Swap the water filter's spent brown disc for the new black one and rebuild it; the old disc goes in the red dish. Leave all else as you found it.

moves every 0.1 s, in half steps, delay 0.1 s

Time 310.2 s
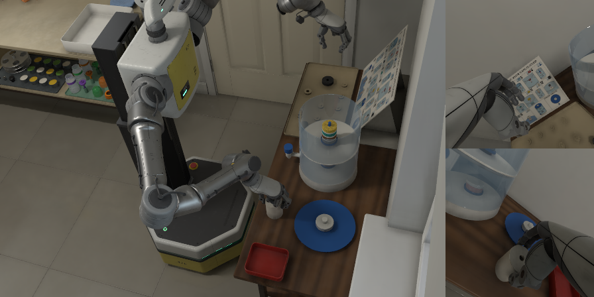C550 R494892505502600499595498468052t513515634i526582636m507583635r489546560e411811454 L559824623500600500405500532044t514480634i526419635m507420635r489456571e500748711

Rt500500501i500499500m500499500 L490500459t499506500i499493500m500493500e520486460
Rt500499500i500501500m500501500 L487500429i500494500e533480434
L483500405e541480415
R497490499t500500499i500501500m500501500 L480500391m500499500e543482401
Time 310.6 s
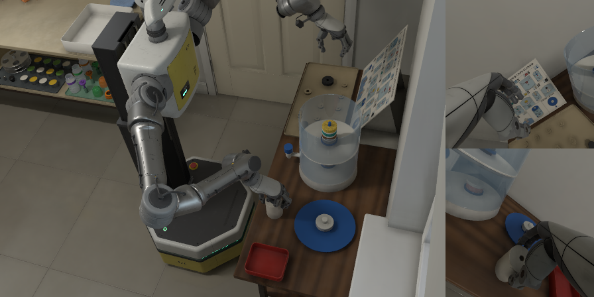C550 R494892505502600499595498468055t512512634i526583636m507584635r489546560e411811454 L557824613500600500405500532056t513485634i526413635m507413635r489456571e506745700

R498470501i500502500m500501500 L481500386e539484394
R498444501t499496500i500505500m500505500r500500501 L480498389e534488394
R499422498t499494500i500508500m500507500r500498505 L478498389497500499500e528492394
R506404492t499496500r500499506 L478500389e523496391
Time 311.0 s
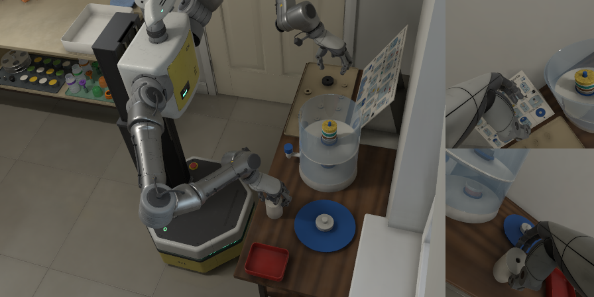C550 R494885504502600499595497468061t512510634i526587636m507587635r489546560e410805454 L554825589500600500405500532057t513485634i526412635m507413635r489456571e512741678

R513396483t500501500r500499506 L480500389e518500389
R523394473r500499506 L482502390e512504391
R528396463501500502500r500499505 L481506392499502496500e508510392
R531400460 L482518403e509520400
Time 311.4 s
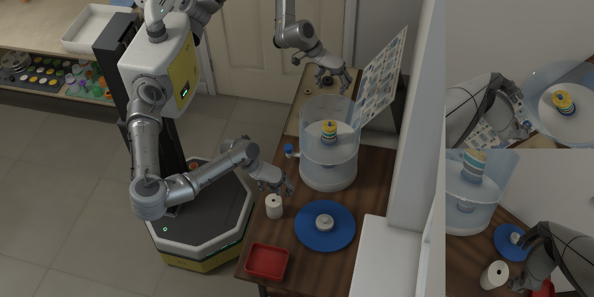C550 R496867501503600499595497468066t512509634i526592636m507591635r489544568e407795453 L550825569500600500405500532057t513485634i526412635m507413635r489456571e514741661

R532400458501500502500 L484534419e511530412
R533400460 L489556441e515542430
R533400460501500502500 L494574462497500499500e520552447
R531406460 L496582482e523558463
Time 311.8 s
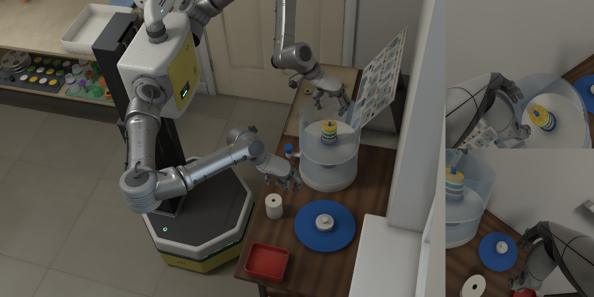C550 R503847492501600500595499467066t512510634i526592636m507591635r489544571e405786454 L547832551501600500406501533057t513485634i526412635m507413635r489456571e515746642

R530410463 L499586496e525560475
R523424469500500500500 L499576503e521554482
R518442477 L499558503
R510464486 L497538505
